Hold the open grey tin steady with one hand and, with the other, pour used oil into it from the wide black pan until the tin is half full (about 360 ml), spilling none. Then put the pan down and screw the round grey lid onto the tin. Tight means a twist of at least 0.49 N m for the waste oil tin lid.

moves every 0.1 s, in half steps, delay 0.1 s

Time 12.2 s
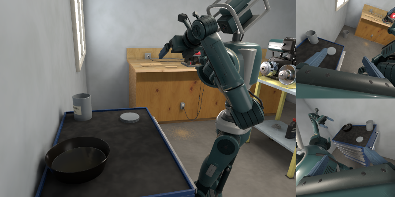C519 R569512581454546424421519559110e611556650 L528525466469552579593500536110e582560407

hold
L490502502500498500500
L474504502500494498500
L446508505497490496500
L419512510495484495500
L401518517495480495500
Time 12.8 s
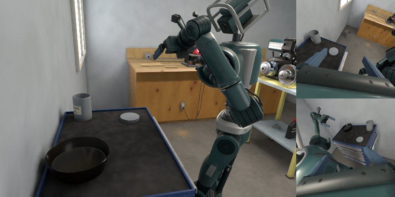C519 R569512581454546424421519559110e611556650 L517527467465555576590498543110e579556405

L397524524495476495500e457464495
L398530532495476495500e451464498
L399538540495474495500e449460501
L404544545493474493500e447462501
L409548548493474493500e440462506
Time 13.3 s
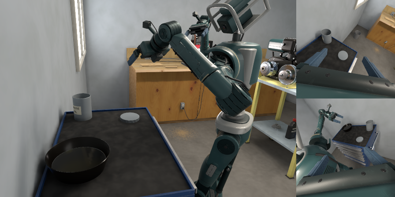C519 R569512581454546424421519559110e611556650 L491536476454561564579495561110e566546405

L413552551495472495500e435466513
L418558553495470493500
L422560554493470493500
L422560552493468493500
L419558548493466493500
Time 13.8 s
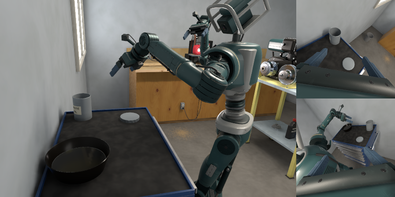C519 R569512581454546424421519559110e611556650 L469552489444569546560495580110e546538410

L414556545492466491500
L410554542492466491500
L407552540493466493500
L409550538493466493500e416502577
L413548537492468491500e421502583
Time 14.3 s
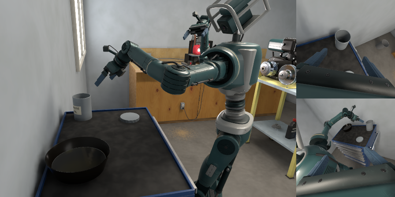C519 R569512581454546424421519559110e611556650 L445566500440576524533497594110e522538427

L427542533493472493500e434504578
L444532526495476495500e454506563
L464516514498484498500e473500541
L485504507
L496500501
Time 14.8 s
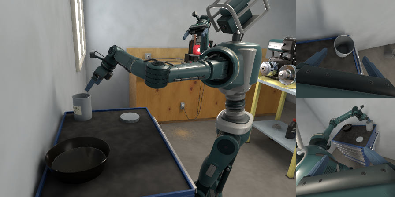C519 R569512581454546424421519559110e611556650 L432574505440580510517500599110e511539441

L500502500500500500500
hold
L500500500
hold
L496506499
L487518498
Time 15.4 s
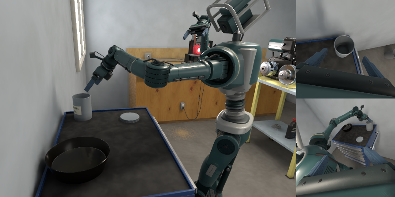C519 R569512581454546424421519559110e611556650 L432574505440580510516500599110e511539441

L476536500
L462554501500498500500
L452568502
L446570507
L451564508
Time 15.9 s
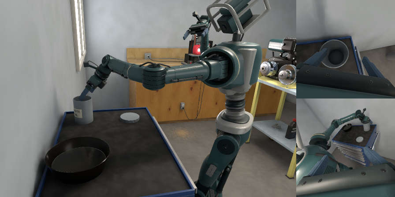C519 R569512581454546424421519559110e611556650 L422589506441580509515500599110e508544448

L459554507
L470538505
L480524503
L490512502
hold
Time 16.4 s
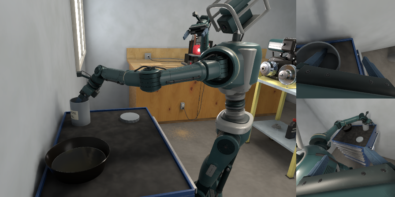C519 R569512581454546424421519559110e611556650 L415598507440580509515500599110e505547454

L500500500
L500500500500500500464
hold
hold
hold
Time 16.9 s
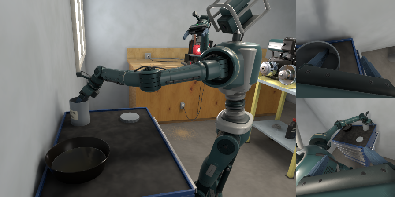C519 R569512581454546424421519559110e611556650 L415598507440580509515500599090e505547454

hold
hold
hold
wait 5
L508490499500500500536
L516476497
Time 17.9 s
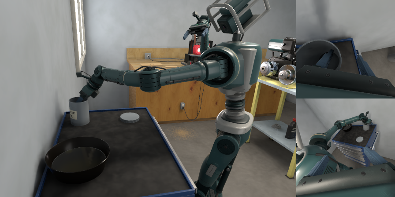C519 R569512581454546424421519559110e611556650 L415598507440580509515500599075e505547454

L527454493
L537440492
L542434485
L540438475500498500500
L529454458500494500500
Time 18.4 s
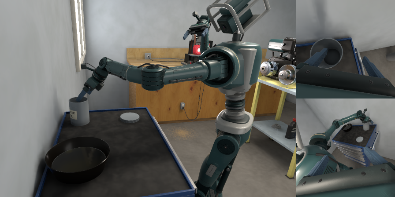C519 R569512581454546424421519559110e611556650 L423584504440579509515500599110e509542444

L519474446500492498500
L505502444500490498500
L492524455500490500500
L477544473500492500500
L466556490e491510516
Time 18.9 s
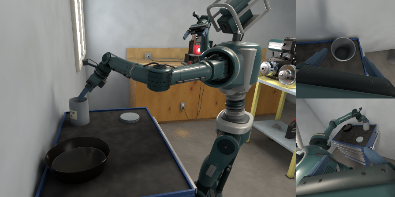C519 R569512581454546424421519559110e611556650 L426582492440579505508500600110e513542438

L460560501e484512527
L458556503e483514531
L466546504
L476534502500500500464
L486518502
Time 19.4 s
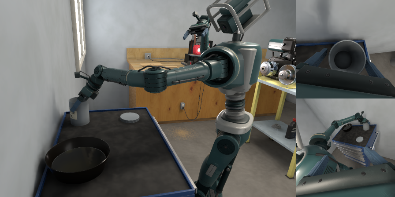C519 R569512581454546424421519559110e611556650 L416596492440580504506500600110e509546445

L494508501
L498502500
hold
hold
hold
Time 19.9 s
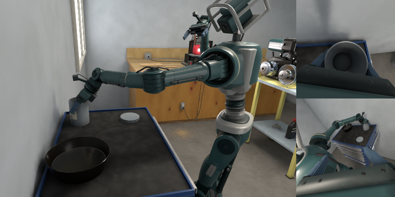C519 R569512581454546424421519559110e611556650 L415598492440580504507500600089e509546446

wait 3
R484506501500502502500 L500490502
R466514502499504504500 L505478505
R440528502499506506500 L518466519500504500500
R419540500497508509500 L535464539500506500500
R408550496497510509500 L553468560500510500500
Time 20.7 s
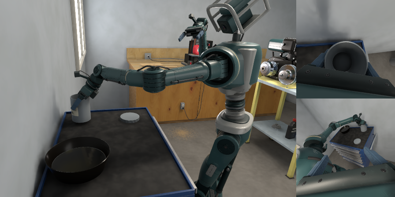C519 R557517581449543425423516561110e609561647 L419592496440580506509500600089e509544445

R407558492498510511500 L565476574500512500500
R412566487498510511500 L573482581500514500500
R418574482498512511500 L575484584500516500500
R423578477498512511500 L576488586500516500500e492492514
R429582474496512513500 L576492586500514500500
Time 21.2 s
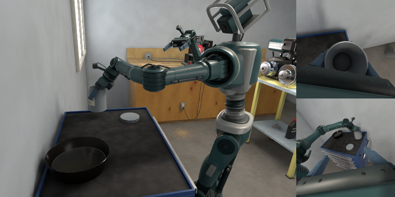C519 R534535576439536429428511568110e607575640 L437587518441579513522500598089e508543446

R436586470496512513500 L575496584500514498500
R441588465496512513500e514568449 L578500586500514498500
R441586465498514514500e513566445 L575504584500514500500
R440584468498514514500 L573504581500514500500
R432584473496514513500 L561504569500512500500
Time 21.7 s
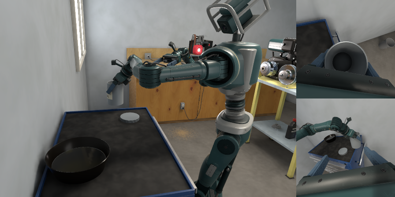C519 R518558568428526436434505575110e609593627 L457587540443580520534500594089e504544456

R425580478496514513500 L545502551500510500500
R422578481496512513500 L525500528
R420578481498512513500 L512500510
R422578481498512511500 L503500504
R425574478498510511500
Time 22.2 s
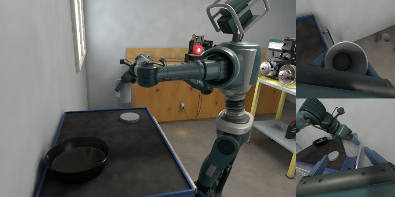C519 R497578562419516443442501582110e607601613 L463588548444580523538500593089e503544461

R433572475497508507500
R440566472499506504500
R455552475
R468538481
R482522491
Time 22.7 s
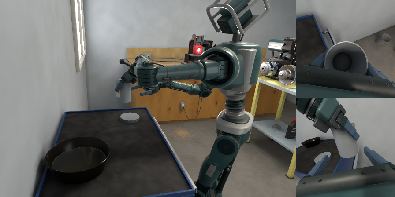C519 R483593556417512446446500584110e601602605 L463588548444580523538500593089e503544461

R491508497
R498502500
hold
hold
R487502496
R472502489
